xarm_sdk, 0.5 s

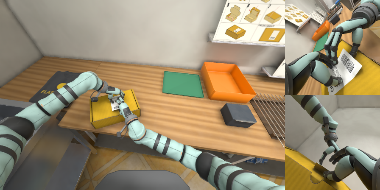R 477 136 930, 68 53 -51, 52 14 84, 32, tips 12 15 104, 18 59 106, 3 61 105. L 518 148 915, 0 0 -100, -36 93 0, 38, tips 13 -13 105, 18 -64 105, 4 -64 105. Base. Head 0 45. Camera 107 1 1433, 66 0 -75, 0 -100 0
right.set_servo_cartesian([477.3, 135.7, 929.7, 121.3, -10.4, 121.7])
right.set_gripper_position(340)
right.move_thumb(12.3, 15.1, 104.1)
right.move_index(17.6, 59.3, 105.7)
right.move_middle(3.2, 60.7, 104.8)
left.set_servo_cartesian([518.0, 147.8, 914.7, -179.9, -0.1, -158.6])
left.set_gripper_position(402)
left.move_thumb(13.0, -13.2, 104.6)
left.move_index(17.7, -64.1, 105.3)
left.move_middle(3.5, -63.9, 105.2)
base.move(0.0, 0.0, 0.0)
head.move(0.0, 45.0)

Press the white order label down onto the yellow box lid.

right.set_servo_cartesian([466.1, 131.7, 931.8, 121.4, -10.5, 121.8])
right.set_gripper_position(425)
right.move_thumb(12.5, 8.7, 103.0)
right.move_index(17.6, 61.6, 105.5)
right.move_middle(3.3, 61.3, 105.4)
left.set_servo_cartesian([518.0, 149.0, 909.2, -180.3, -0.2, -158.6])
left.set_gripper_position(404)
left.move_thumb(12.1, -14.3, 104.6)
left.move_index(17.6, -64.2, 105.8)
left.move_middle(3.4, -65.0, 106.0)
base.move(-0.1, 0.0, 0.0)
